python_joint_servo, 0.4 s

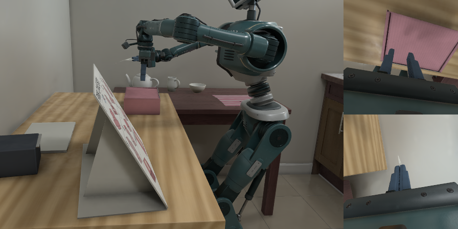R joints 82 91 -102 104 -135 -20 127, 527 -391 187, 89 46 -7, 6 4 100, 0. L joints 102 12 -96 81 99 -87 68, 491 1 156, 6 -1 -100, -1 -100 1, 30. Torso joints 385. Base. Camera 531 1420 405, -12 -95 -28, -99 11 3
right.servo_j([1.434, 1.584, -1.788, 1.823, -2.365, -0.349, 2.221])
right.gripper.move(0.000)
left.servo_j([1.774, 0.206, -1.681, 1.417, 1.727, -1.510, 1.190])
left.gripper.move(0.030)
torso.move(0.385)
base.move(0.000, 0.000, 0.000)

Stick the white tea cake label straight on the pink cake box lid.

right.servo_j([1.394, 1.584, -1.790, 1.973, -2.247, -0.329, 2.044])
left.servo_j([1.763, 0.186, -1.682, 1.369, 1.721, -1.509, 1.154])
